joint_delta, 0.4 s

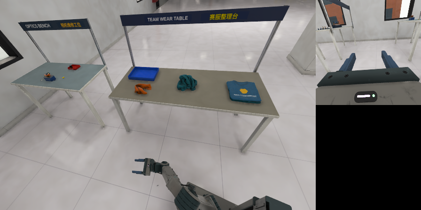R joints -45 24 -65 131 141 71 41, 619 9 803, 94 35 -3, 35 -94 -1, 74. Torso joints 154. Base. Camera 211 235 1812, 37 -61 -70, -89 -44 -9

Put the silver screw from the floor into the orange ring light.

R494492494497494491502500 T482 B500500500
